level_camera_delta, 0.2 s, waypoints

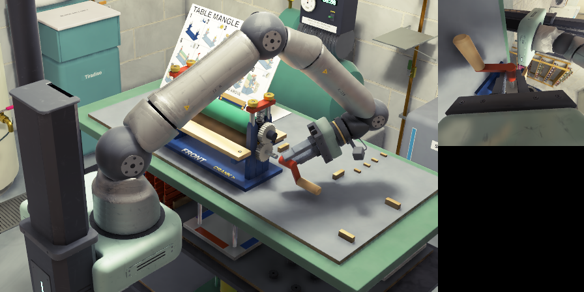R 187 799 1341, -87 47 -19, -38 -85 -37, 21. Base. Camera 904, 1 50 87, 100 -2 0

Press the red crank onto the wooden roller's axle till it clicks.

R499500500500500500479 B500500500
